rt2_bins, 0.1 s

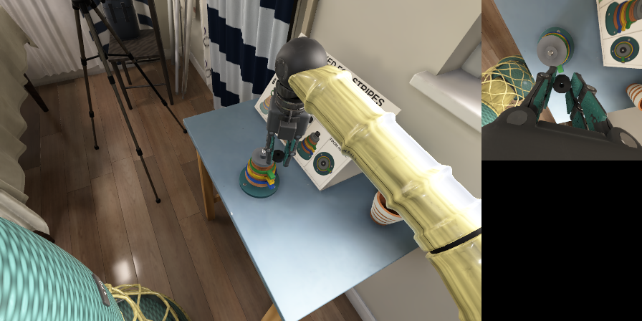R 648 24 945, -1 -1 -100, 69 -73 -1, 28. Camera 314 -225 1413, 41 47 -78, 79 -61 4

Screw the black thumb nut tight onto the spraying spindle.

0 129 141 131 129 128 134 212
